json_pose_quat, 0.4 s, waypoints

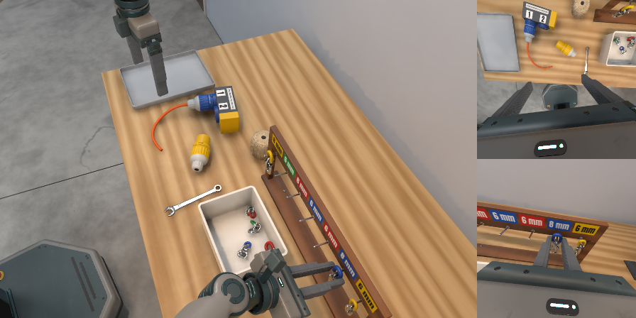R 725 -615 165, 87 -18 -45, -20 -98 0, 26. L 625 -28 319, 0 0 -100, 0 -100 0, 128. Camera 417 -736 900, 34 51 -79, 84 -55 0
{"right": {"position": [0.725, -0.615, 0.165], "rotation": [0.054, 0.849, -0.085, 0.520], "gripper": 0.026}, "left": {"position": [0.625, -0.028, 0.319], "rotation": [0.001, -1.000, 0.000, 0.001], "gripper": 0.128}}

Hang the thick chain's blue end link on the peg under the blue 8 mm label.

{"right": {"position": [0.731, -0.617, 0.161], "rotation": [0.054, 0.848, -0.085, 0.521], "gripper": 0.000}, "left": {"position": [0.624, -0.029, 0.319], "rotation": [0.000, -1.000, -0.001, 0.001]}}
